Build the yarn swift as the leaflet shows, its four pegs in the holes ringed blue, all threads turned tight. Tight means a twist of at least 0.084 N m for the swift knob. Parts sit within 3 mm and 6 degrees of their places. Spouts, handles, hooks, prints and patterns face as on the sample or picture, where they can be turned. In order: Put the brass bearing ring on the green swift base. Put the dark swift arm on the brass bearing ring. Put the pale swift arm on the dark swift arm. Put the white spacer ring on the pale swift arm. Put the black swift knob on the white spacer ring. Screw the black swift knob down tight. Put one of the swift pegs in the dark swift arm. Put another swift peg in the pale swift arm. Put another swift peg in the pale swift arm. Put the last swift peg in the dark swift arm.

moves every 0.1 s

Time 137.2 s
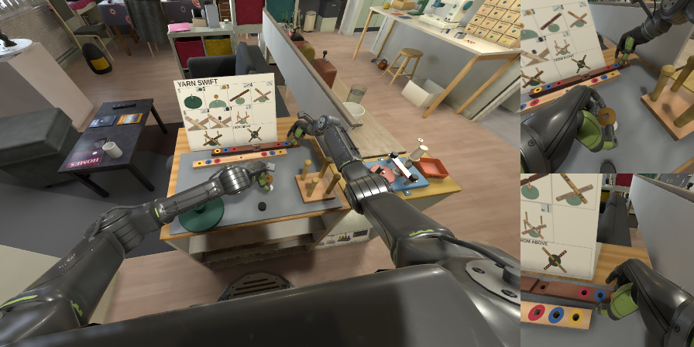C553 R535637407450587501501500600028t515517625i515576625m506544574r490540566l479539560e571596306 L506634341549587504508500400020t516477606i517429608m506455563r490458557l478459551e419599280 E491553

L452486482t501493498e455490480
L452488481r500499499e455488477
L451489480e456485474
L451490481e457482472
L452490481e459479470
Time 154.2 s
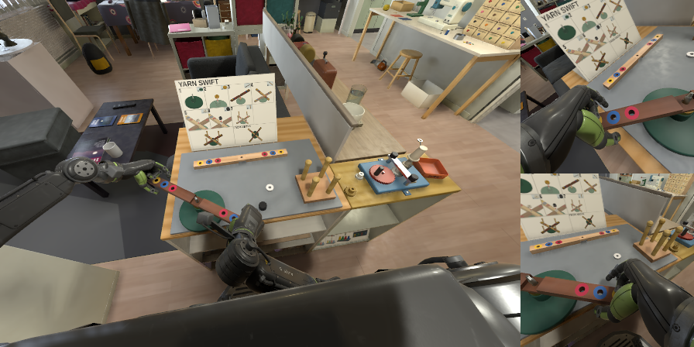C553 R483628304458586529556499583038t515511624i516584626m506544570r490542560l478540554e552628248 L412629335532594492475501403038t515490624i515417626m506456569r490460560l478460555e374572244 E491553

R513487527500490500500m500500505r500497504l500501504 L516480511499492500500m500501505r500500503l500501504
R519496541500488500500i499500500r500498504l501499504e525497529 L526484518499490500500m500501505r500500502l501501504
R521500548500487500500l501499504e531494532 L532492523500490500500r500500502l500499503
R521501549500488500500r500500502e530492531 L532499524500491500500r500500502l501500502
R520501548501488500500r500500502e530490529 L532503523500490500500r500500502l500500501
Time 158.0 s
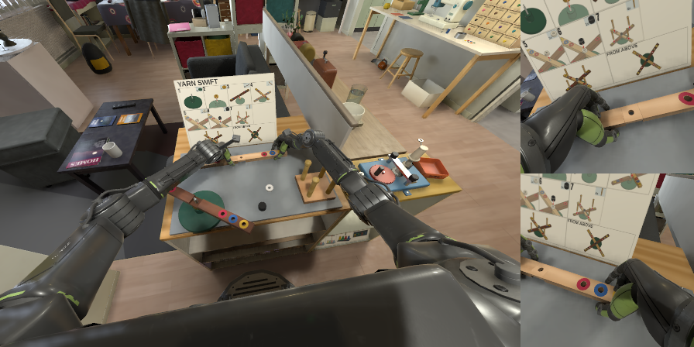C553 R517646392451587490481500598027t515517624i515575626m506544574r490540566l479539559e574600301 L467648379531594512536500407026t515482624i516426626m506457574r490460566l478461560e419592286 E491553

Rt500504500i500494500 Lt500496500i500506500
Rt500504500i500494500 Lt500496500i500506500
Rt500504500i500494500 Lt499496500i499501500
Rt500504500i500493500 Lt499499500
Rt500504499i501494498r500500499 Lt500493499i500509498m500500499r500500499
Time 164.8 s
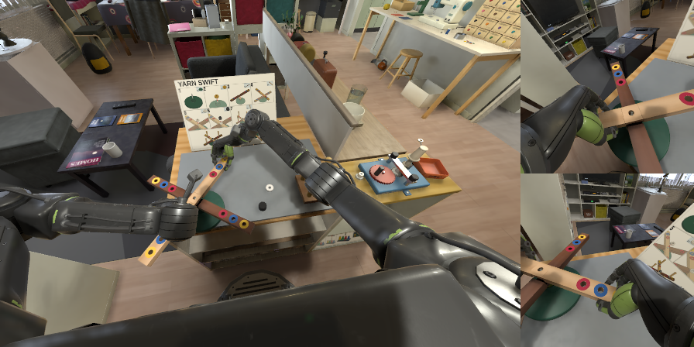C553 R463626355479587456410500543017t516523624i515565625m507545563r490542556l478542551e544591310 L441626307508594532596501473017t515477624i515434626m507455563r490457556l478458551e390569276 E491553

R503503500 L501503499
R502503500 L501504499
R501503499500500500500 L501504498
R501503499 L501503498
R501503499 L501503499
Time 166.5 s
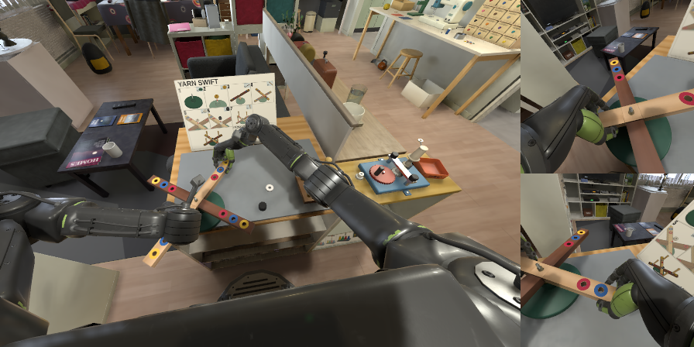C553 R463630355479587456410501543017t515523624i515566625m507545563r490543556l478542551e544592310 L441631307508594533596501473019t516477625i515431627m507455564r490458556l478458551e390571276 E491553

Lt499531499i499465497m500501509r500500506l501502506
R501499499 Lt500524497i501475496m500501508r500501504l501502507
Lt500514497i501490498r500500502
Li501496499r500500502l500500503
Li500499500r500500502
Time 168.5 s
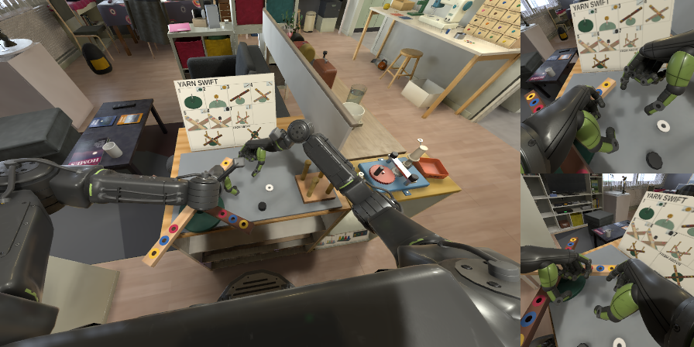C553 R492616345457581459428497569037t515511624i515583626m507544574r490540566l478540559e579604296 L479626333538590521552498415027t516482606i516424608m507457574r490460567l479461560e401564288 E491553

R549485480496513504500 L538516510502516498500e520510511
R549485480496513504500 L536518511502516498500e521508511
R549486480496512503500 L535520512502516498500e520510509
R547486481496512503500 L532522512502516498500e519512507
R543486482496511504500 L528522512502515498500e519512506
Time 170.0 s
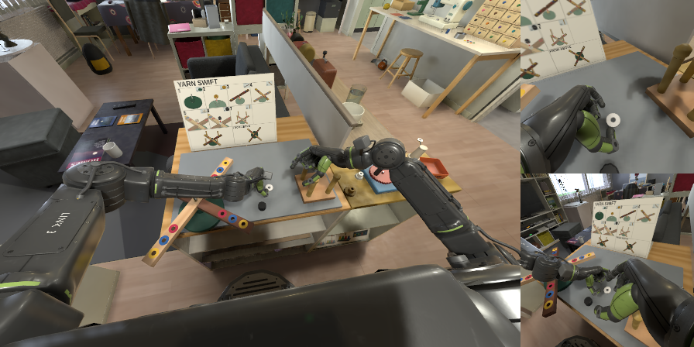C553 R531604331436571472459499591037t515511624i515583626m507544574r490540566l479539559e615597264 L507646343550587504508501400027t516483606i516424608m507457574r490460567l479461560e418574296 E491553

L507513499
L507514500500500500500
L506511499
L503506499
L501502499500500500500
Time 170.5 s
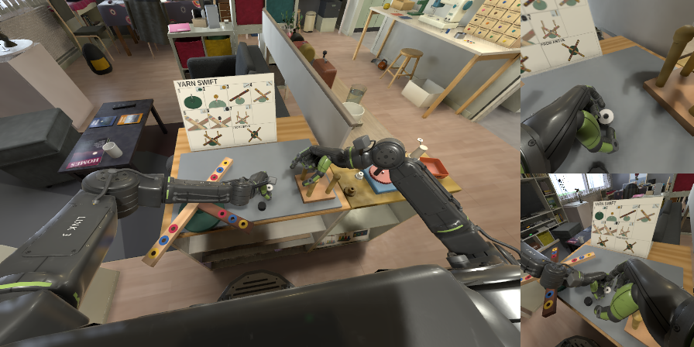C553 R531604331436571472459499591037t515511624i515583626m507544574r490540566l479539559e615597264 L511652343550587504508500400027t516483606i516424608m507457574r490460567l479461560e422579295 E491553

hold
hold
hold
Lt501489500i501511500
L499500500t501488500i501512500
L499499500i501512500
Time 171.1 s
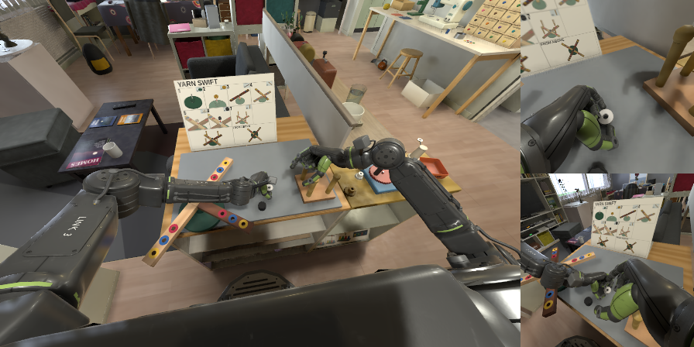C553 R531604331436571472459499591037t515511624i515583626m507544574r490540566l479539559e615597264 L511653344550587504507500400017t517476607i517432608m507457574r490460567l479461560e423579295 E491553

Lt500495500i500502500
Lt499504499i500501499r500500499l500500499
Lt499502498i501504497m500500497r500500497l500500497
Lt499501498l501500497
Lt500501500i500501500m500500497r500500497
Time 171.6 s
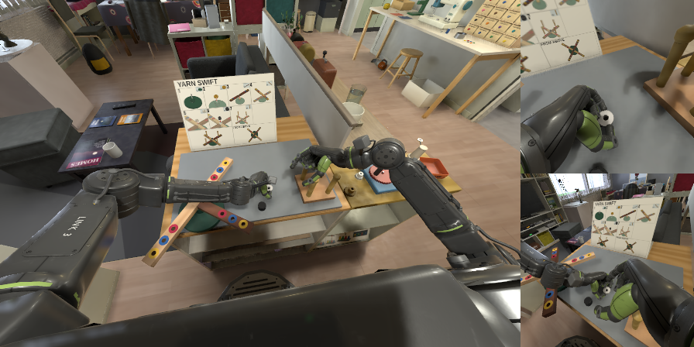C553 R531604331436571472459499591037t515511624i515583626m507544574r490540566l479539559e615597264 L511653344550587504508500400017t516478606i518435607m507457572r490460564l479461558e423579295 E491553

Lt500498500i500502501m500500497r500500497l501499497
Li500502500m500500497r500500497
Lm500500497
L499499499t501497499i501504499r500499498l500499499
hold
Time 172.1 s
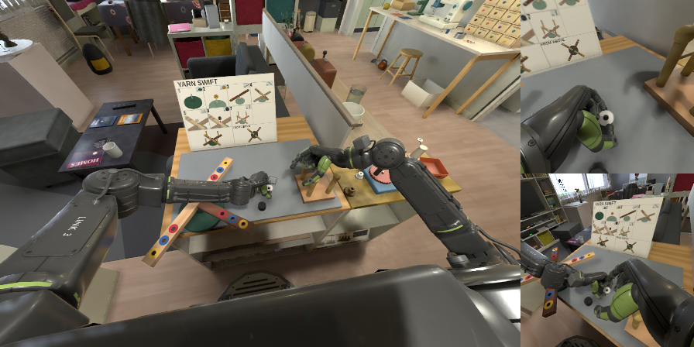C553 R531604331436571472459499591037t515511624i515583626m507544574r490540566l479539559e615597264 L511653344550587504508500400015t517476606i517435608m507456567r490460561l479460555e422579295 E491553

hold
hold
L493489496500501500500e493489502
L485480493
L472475489500501500500i500505498m500499499r499499499l500500499
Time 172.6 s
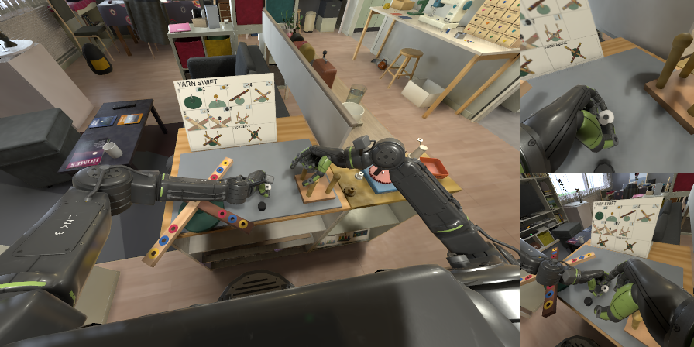C553 R531604331436571472459499591037t515511624i515583626m507544574r490540566l479539559e615597264 L508649342549587504507500400015t518476606i518434608m507456567r491459560l479459554e418575295 E491553

L461473485500502500500e460477489
L456472483500502500500e457473485
L456473482500502500500t499497499i501506498m500500499r500499499l500500499e458472481
L457473482500502500500i501507497m500500498r500499498e459471477
L457474483499502500500t499496499l500500498
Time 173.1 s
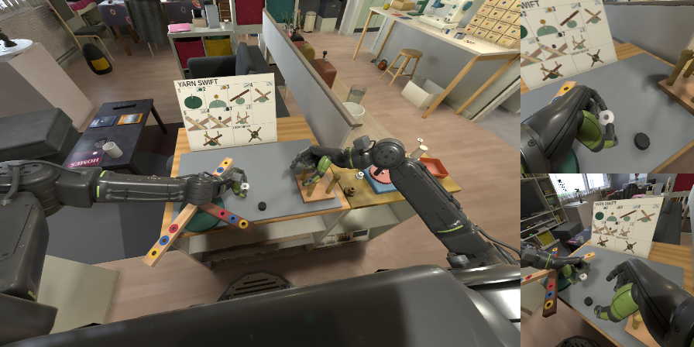C553 R531604331436571472459499591037t515511624i515583626m507544574r490540566l479539559e616597264 L486634334549587503504501400015t518475607i517434608m507456565r490458558l478459553e396562285 E491553

L456474483499503500500t500495498i502508497m500499498r500499498
L455475482i502509496l500499499
L454477481500502500500m500500499e467472460
Re500500500 L454481482500502500500m500500499e472473458
L456490483500502500500e476483457
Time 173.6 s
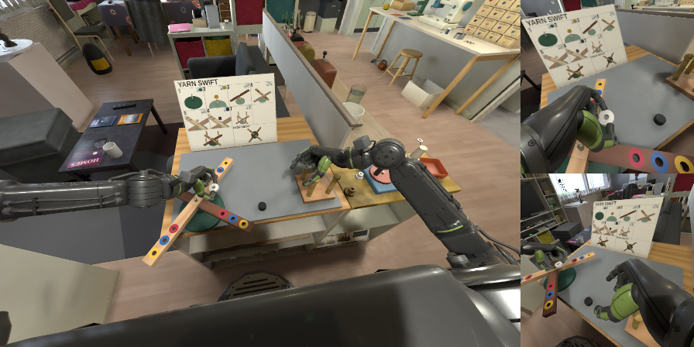C553 R532604331436571472459499591037t515511624i515583626m507544574r490540566l479539559e616597264 L464623325549587500501500400015t518475607i518434608m507455563r490457556l478458551e378547264 E491553

L460499484499502500500e480497458
L470507488t500496498i501508497r500500499e486505468
L481512492500501500500t499499498i500506497e493508482
L491509496i500505498m500501501r500500501l501501501
Lt499499499m500501502r500501502
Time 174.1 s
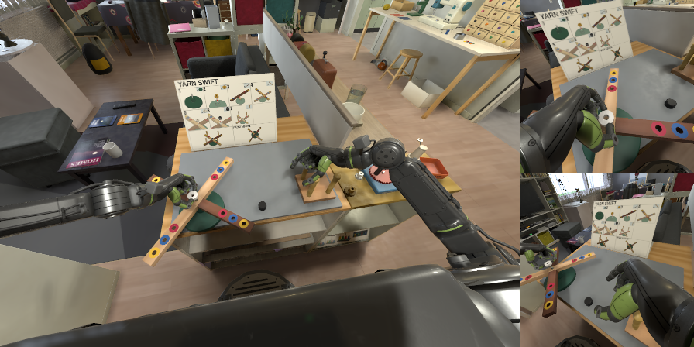C553 R532604331436571472459499591037t515511624i515583626m507544574r490540566l479539559e616597264 L448625318550587499498500400016t518475607i517434608m507455563r490457556l478458551e372548250 E491553

hold
Lm500500502l500500501
hold
L501502499
L501506500
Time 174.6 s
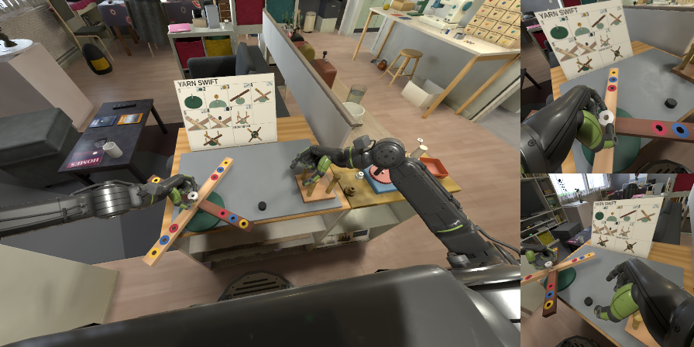C553 R532604331436571472459499591037t515511624i515583626m507544574r490540566l479539559e616597264 L447625318550587499498500400015t517476607i517434608m507456566r490458558l478459553e372549250 E491553

L501511500
L501513499
L500511498
L500507499
L500503499
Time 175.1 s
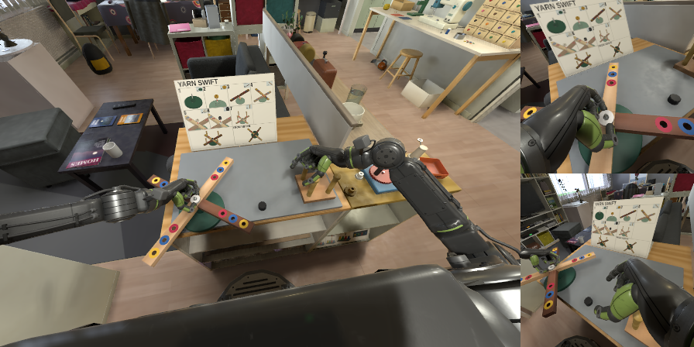C553 R532604331436571472459499591037t515511624i515583626m507544574r490540566l479539559e616597264 L448631318550587499498500400015t517476607i517434608m507456566r490458558l478459553e372553251 E491553

hold
hold
hold
hold
Le499508495
Le498513491
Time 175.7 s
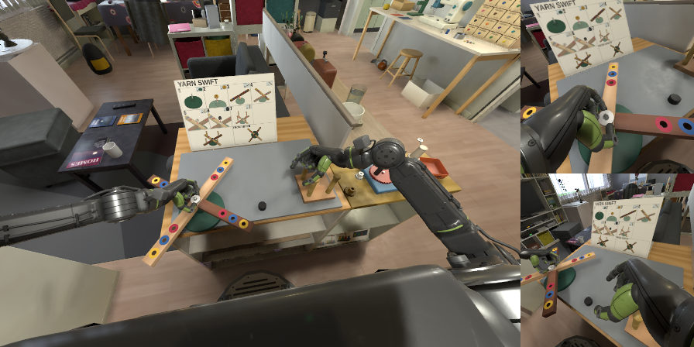C553 R532604331436571472459499591037t515511624i515583626m507544574r490540566l479539559e616597264 L448632318550587499498499400015t517476607i517434608m507456566r490458558l478459553e372555250 E491553

Le498514490
Le499515490
Le499515490
Le500515491
Le500514491
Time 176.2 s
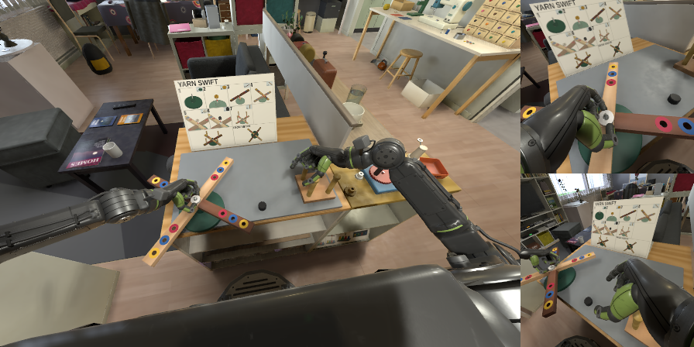C553 R532604331436571472459499591037t515511624i515583626m507544574r490540566l479539559e616597264 L448632319550587499498499400015t517476607i517434608m507456566r490458558l478459553e372563245 E491553

Le501515491
Le501515491
Le501515490
Le502515491
Le503516491
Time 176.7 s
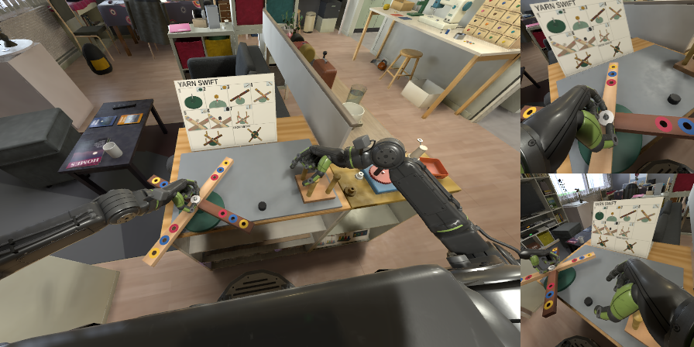C553 R532604331436571472459499591037t515511624i515583626m507544574r490540566l479539559e616597264 L448632318550587499498500400015t517476607i517434608m507456566r490458558l478459553e373571241 E491553

Le504516492
Le504517491
Le505518491
L500499499e506519490
Le508521490
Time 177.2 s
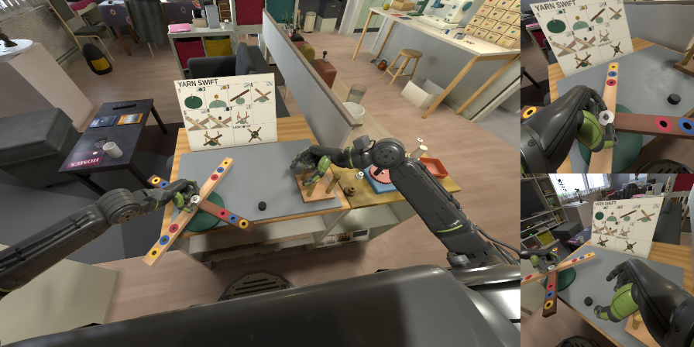C553 R532604331436571472459499591037t515511624i515583626m507544574r490540566l479539559e616597264 L448632319550587499498500400015t517476607i517434608m507456566r490458558l478459553e375581236 E491553

Le510522490
Le511523490
Lt500499499i501504498e513524490
L500500499i500502500
L500500499t500501500i500499500
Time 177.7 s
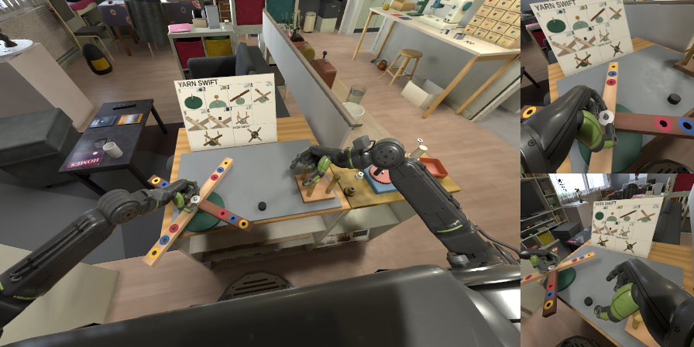C553 R531604331436571472459499591037t515511624i515583626m507544574r490540566l479539559e616597264 L448632319550587499498500400016t517476607i517434608m507456566r490458558l478459553e381592231 E491553

Lt500503500i500497500
L499499499t499506501i499495500
L494492498499503498500t497510501i498488499m500501504r500501503l500500502e495493498
L487485497499506495500t496510501i498487499m500501505r500502504l500500503
L474490493498508493500t499503499i499493499m500500506r500503504l501502505
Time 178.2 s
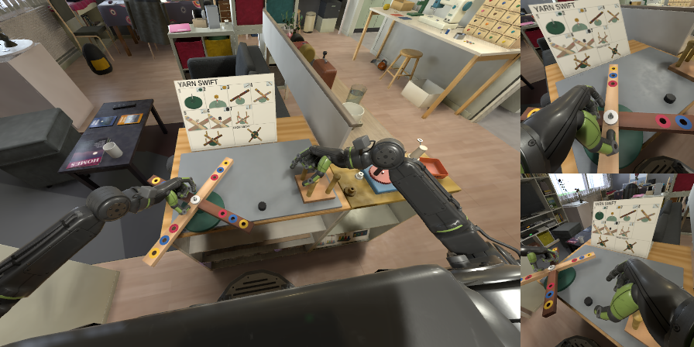C553 R531604331436571472459499591037t515511624i515583626m507544574r490540566l479539559e615597264 L444628317553584494492499400033t514487608i516421608m507457570r490460561l478459555e378588230 E491553

L461500489498509492500t501498499i500499500m499500505r500502503
L453506488498510491500i500502500r500500502l500500502e492485483
L452508487498510490500i500502500r500500502l500500502e499499486
L455509485498511490500m500500501
L455509484498512491500r500500502
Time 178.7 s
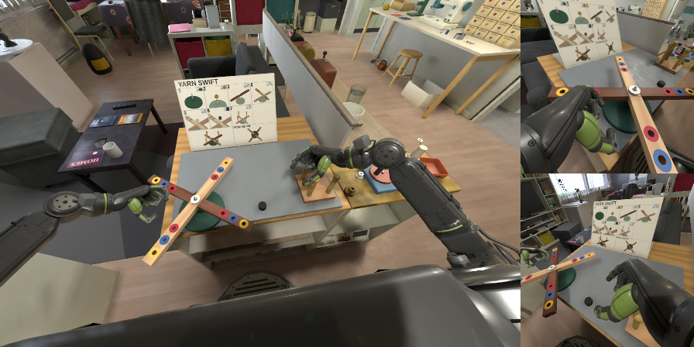C553 R532604331436571472459499591037t515511624i515583626m507544574r490540566l479539559e616597265 L422632311564575481475497403029t516484607i516423607m506457574r490461564l478461559e375581223 E491553

L458508485498511491500r500499501
L461507486499510492500r500499501
L468506488499508493500
L476504491499506495500
L487502494499504498500
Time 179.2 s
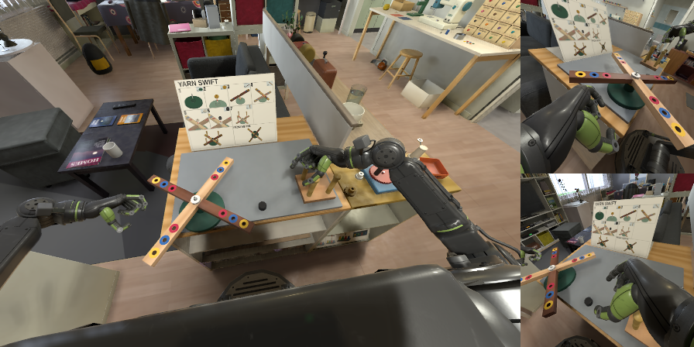C553 R532604331436571472459499591037t515511624i515583626m507544574r490540566l479539559e616597264 L402635303570564469460500408029t516484607i516423607m506457574r490460566l479461559e378587228 E491553

hold
hold
hold
hold
R494509498 L500499499500500500500
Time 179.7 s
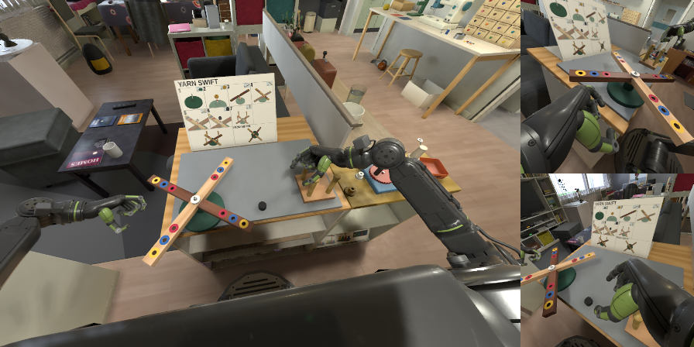C553 R531605331436571472459499591037t515511624i515583626m507544574r490540566l479539559e616597264 L401635303570564468458499409029t516484607i516423607m506457574r490460566l479461559e378587229 E491553

R486519497501500499500
R479529496501500497500
R474535495501500496500
R472539495502500497500
R473539495502500497500
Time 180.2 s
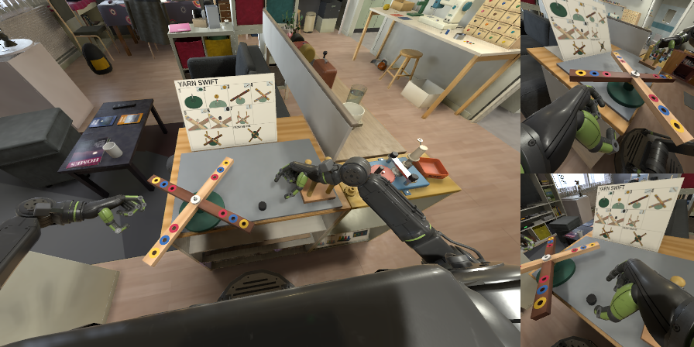C553 R520621329439575473459500591037t515511624i515583626m507544574r490540566l479539559e608605264 L401636302570564468458499409029t516484607i516423607m506457574r490460566l479461559e378587229 E491553

R476538495502500497500
R479535496502500497500
R485528497501500497500
R491520498501501498500
R497510499
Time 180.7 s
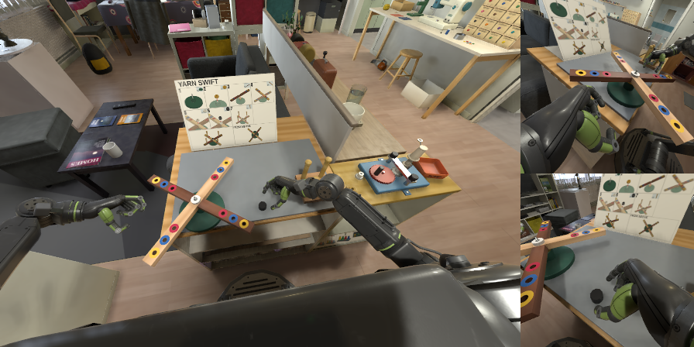C553 R509639327443578475459500591037t515511624i515583626m507544574r490540566l479539559e599613262 L401636302570564468458499409029t516484607i516423607m506457574r490460566l479461559e378587229 E491553

hold
hold
hold
R501499499
hold
R502500500
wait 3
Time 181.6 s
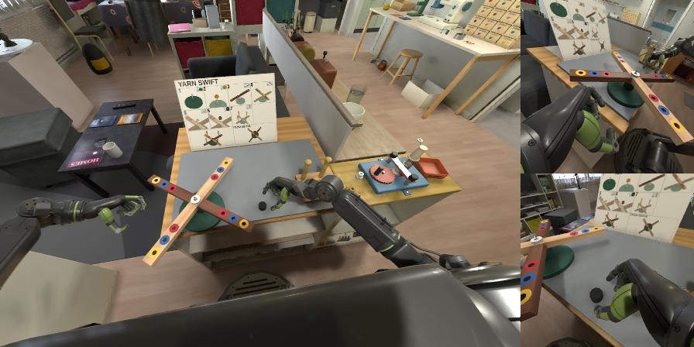C553 R510640327443579475459500591037t515511624i515583626m507544574r490540566l479539559e599613261 L401636302570564468458499409029t516484607i516423607m506457574r490460566l479461559e378587229 E491553

R498502498t500505500i500496500
R495507497
R493511496500499500500
R492513496t500504500i500494500
R492511496i500494500
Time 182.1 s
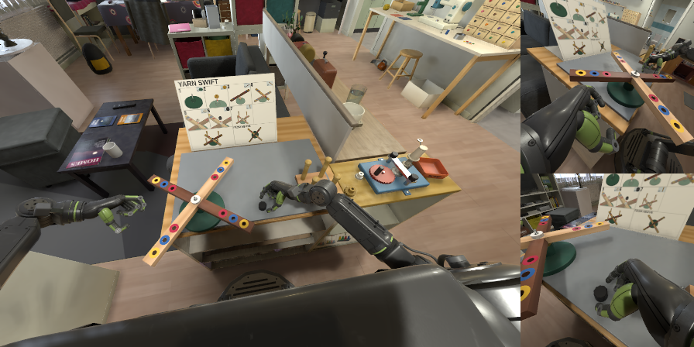C553 R506645326444579474458500591028t515517624i515576626m507544574r490540566l479539559e596615261 L401636302570564468458499409029t516484607i516423607m506457574r490460566l479461559e378587229 E491553

R495508497t500503500i500493500
R498504498t500504500i500493500
Rt500504500i500493500
Rt500504500i500492499
Rt500504500i501492500
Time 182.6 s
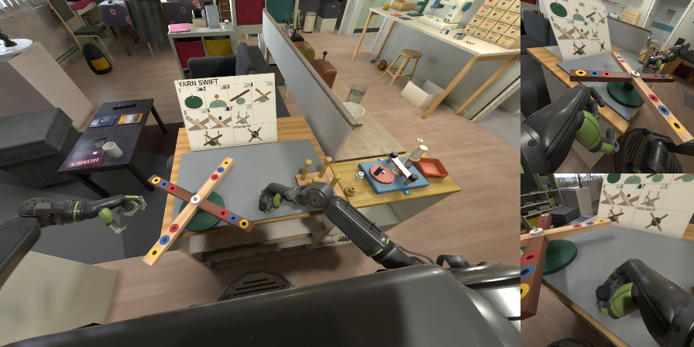C553 R505647326444579474458500591018t515522625i515567626m507544574r490540566l479539559e595616260 L401636302570564468458499409029t516484607i516423607m506457574r490460566l479461559e378587229 E491553

Rt500505500i501493500
Rt500503499i500497499
Rt500508498i500493497m500500499r500500499l500500499
Rt501514496i502488495m500500497r500500497l500500497
Rt501515497i502486496
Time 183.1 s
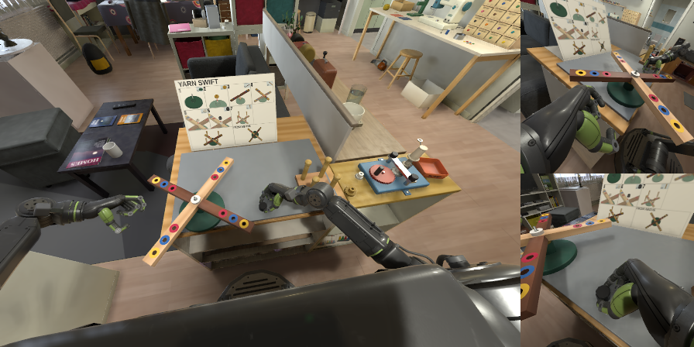C553 R505647326444579474458500591015t515524624i515564625m507544572r490540564l479539557e595616260 L401636302570564468458499409029t516484607i516423607m506457574r490460566l479461559e378587229 E491553

Rt501515497i502486496m500500497r500500497
Rm500500497r500500497l501501498
Rm500500497l501501498
R501497499t501515496i502485495m500500497r500500497l501501498
R497487499501497500500t501516496m500500497l500500498
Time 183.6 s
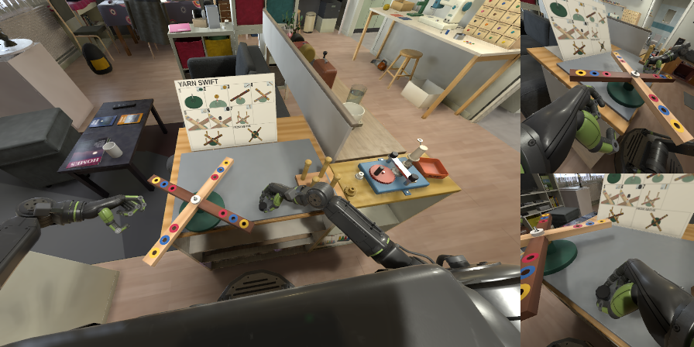C553 R505646325444579474458500591015t515524624i515564625m507544567r490540560l479541554e595616260 L401636302570564468458499409029t516484607i516423607m506457574r490460566l479461559e378587229 E491553

R490476500501492500500m500500497r500501497l500500498
R479467500500488500500
R468463500500486500500m500500497r500501498l500501498
R459467499500484500500
R454473498500484500500i503484495m499501498r500501498
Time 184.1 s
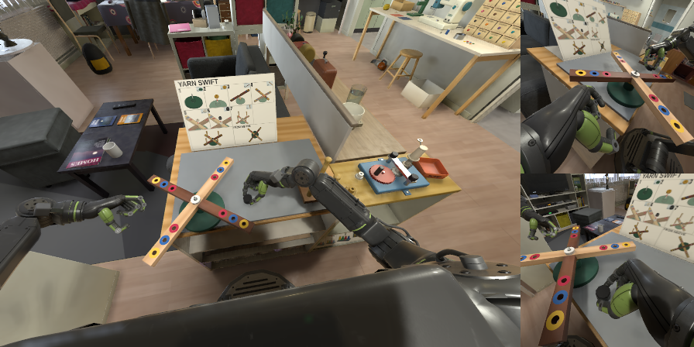C553 R488629325452579462436499577015t515524624i515564625m507544563r490541557l478541551e586615276 L401636302570564468458499409029t516484607i516423607m506457574r490460566l479461559e378587229 E491553

R451478497500484500500
R449481497500484500500
R449483498500485500500
R448484497500485500500e452484531
R452486497500486500500e457479529
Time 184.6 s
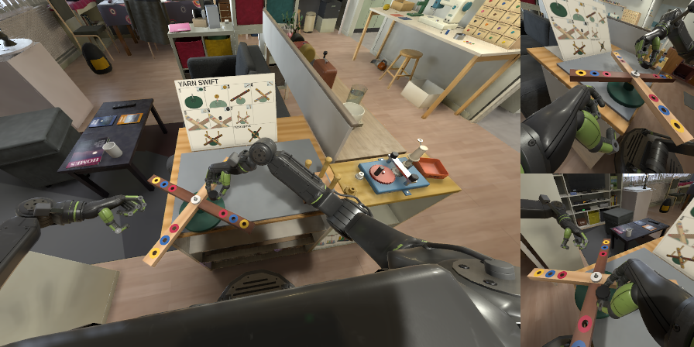C553 R460620322467579449416501555015t515524624i516564625m506545563r490542556l478541551e561610295 L401636302570564468458499409029t516484607i516423607m506457574r490460566l479461559e379587228 E491553

R457488498500488501500e459479523
R467495499500491501500
R478500498500494501500
R490501498501497500500
R498500499501499500500
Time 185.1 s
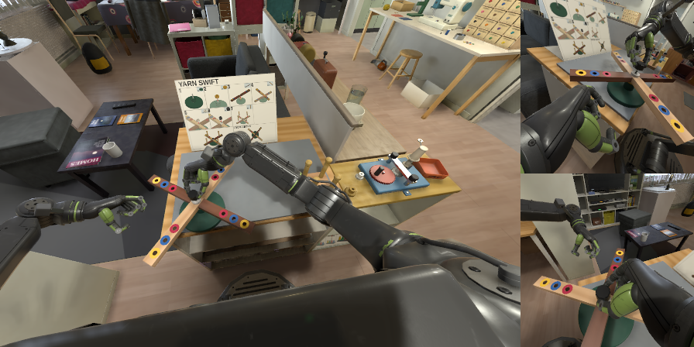C553 R447619321474579445410501544015t515524624i516564625m506545563r490542556l478541551e546603302 L402636302570564468458499409029t516484607i516423607m506457574r490460566l479461559e379587228 E491553

hold
hold
R501501500
R501503500
R501506499
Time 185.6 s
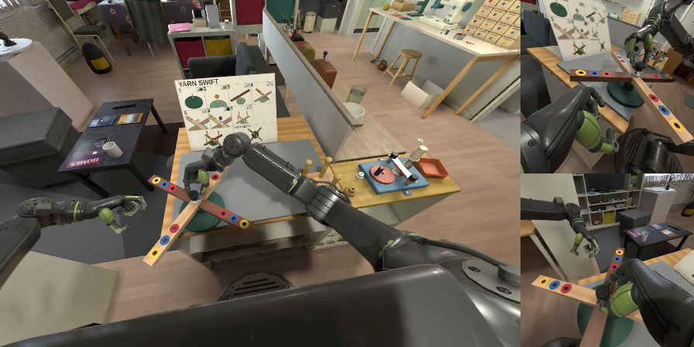C553 R447620322474579445410500544015t515524624i516564625m506545563r490542556l478541551e546603302 L402636302570564468458499409029t516484607i516423607m506457574r490460566l479461559e379587228 E491553

R501508499
R501506499
R501503499t503516496r499501500
Rt502516496
R501501499i502485495
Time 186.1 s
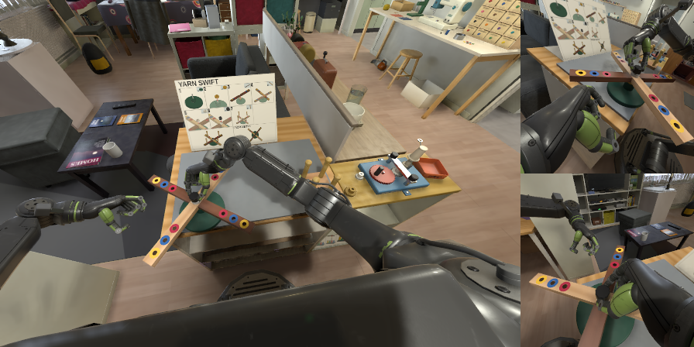C553 R447623322474579445410500544015t517524624i516563625m506545563r490543556l478541551e546604301 L402636302570564468458499409029t516484607i516423607m506457574r490460566l479461559e379587228 E491553

R501501499
hold
Rt500512498i501489497
Rt500504499i500496499
R501502499t500499500i500501500
Rt500497500i500503500
Rt500495500i501505500
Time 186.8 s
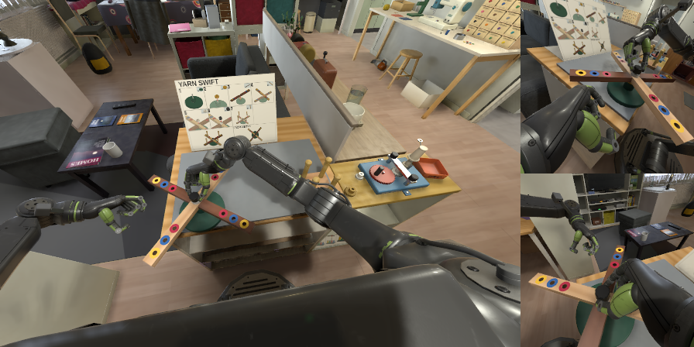C553 R447623322474579445410500544018t517522624i516565625m506545563r490543556l478541551e546604301 L402636302570564468458499409029t516484607i516423607m506457574r490460566l479461559e379587229 E491553

R501500498503499499500t499488500i500517500m500499505r500499502l500500503
R501498498507497498500t498491500i499514500m500499506r500498506l500499503
R501497497511496497500t499496500i499509500m500500506r500499504l501498506
R501497497513495496500t499501500m500500506
R500497497514494496500m500500505r500500502l500500503
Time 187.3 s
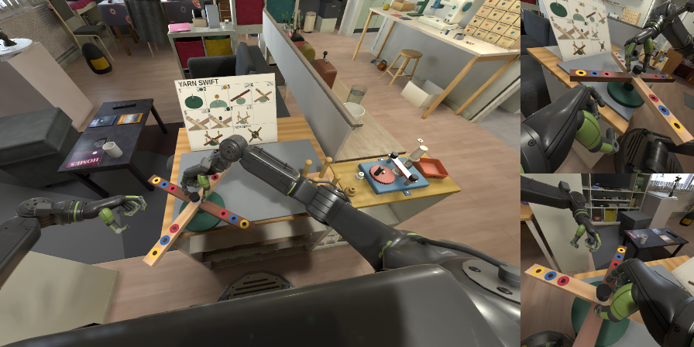C553 R447624321480588456408498538034t516513624i515580625m506544570r490541561l479539557e546602302 L402636302570564468458499409029t516484607i516423607m506457574r490460566l479461559e379587228 E491553

R500497496514494495500m500499504l500500502
R500497496514494495500r500500502
R501498496514495496500r500500502
R501498496514494496500r500500502l501500501
R501498496514494495500r500500502
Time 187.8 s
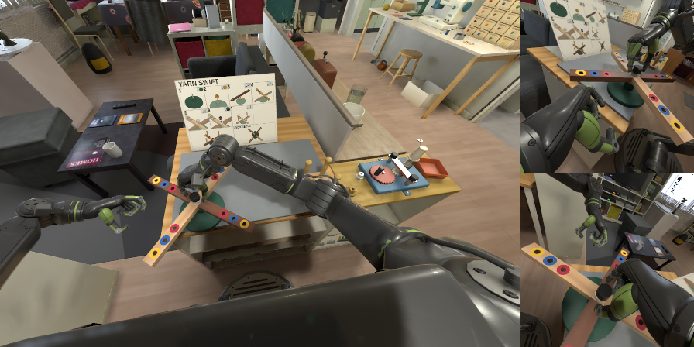C553 R447623321492598480404498527033t515514624i515580625m506543574r490541564l478539559e545599305 L402636302570564468458499409029t516484607i516423607m506457574r490460566l479461559e379587228 E491553

R500498496513495495500
R500498496512495496500r500499501
R500498496509496497500
R501498497507497498500r500499501
hold
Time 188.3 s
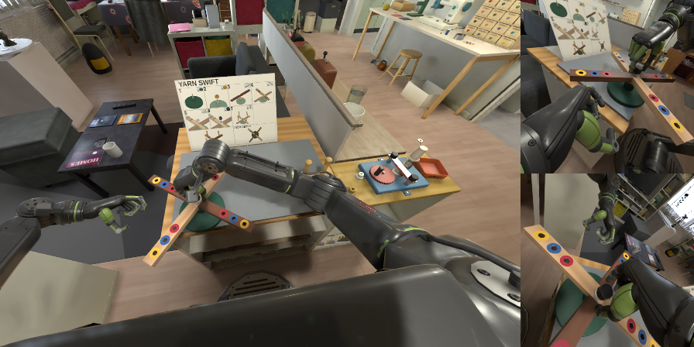C553 R447623320500600499402500519033t515514624i515580625m506543574r490540566l479539559e544596307 L402636302570564468458499409029t516484607i516423607m506457574r490460566l479461559e379587228 E491553

hold
hold
R509499504
R517498509
R520498507
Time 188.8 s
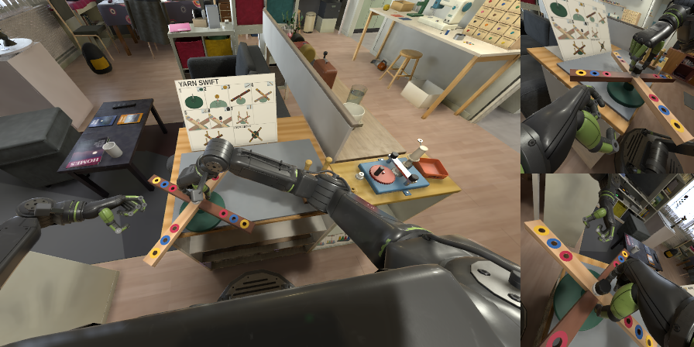C553 R451623322500600500402500518033t515514624i515580625m506543574r490540566l479539559e547596307 L402636302570564468458499409029t516484607i516423607m506457574r490460566l479461559e379587228 E491553

R518498502
R516499499
R514499496
R512499492i501495500
R511499489
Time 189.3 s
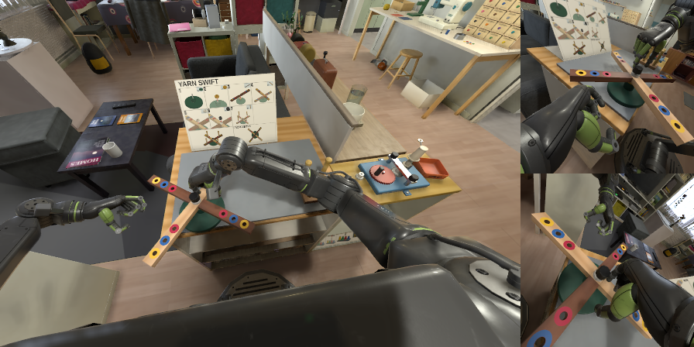C553 R459623322500600500402500519033t515514624i514581625m506543574r490540566l479539559e554597307 L402636302570564468458499409029t516484607i516423607m506457574r490460566l479461559e379587228 E491553

R507499486
R503499485
R498500485i501501500
R494500486i501502500 L501499500
R491500489i501504500
